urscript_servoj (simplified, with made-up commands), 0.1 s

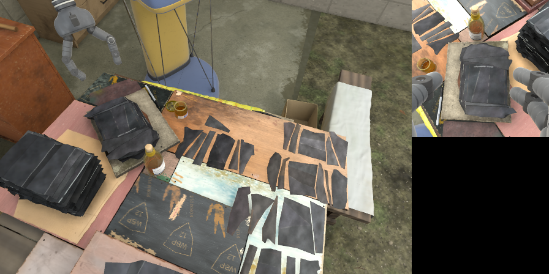R joints 46 125 -43 143 -48 -1 -134, 462 -582 1015, 56 -4 -83, -16 -99 -5, 98, tips 0 -65 177, 15 55 178, -15 55 178. Torso joints 568. Camera 1189 -718 1651, -41 32 -85, 62 78 0
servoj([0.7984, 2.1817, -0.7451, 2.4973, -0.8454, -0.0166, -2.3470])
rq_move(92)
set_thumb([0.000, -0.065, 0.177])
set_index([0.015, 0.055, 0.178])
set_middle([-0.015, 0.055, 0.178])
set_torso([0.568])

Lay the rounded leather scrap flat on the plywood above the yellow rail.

servoj([0.8466, 2.1715, -0.8283, 2.4889, -0.7796, -0.0545, -2.2423])
rq_move(111)
set_thumb([0.000, -0.056, 0.177])
set_index([0.015, 0.051, 0.178])
set_middle([-0.015, 0.051, 0.178])
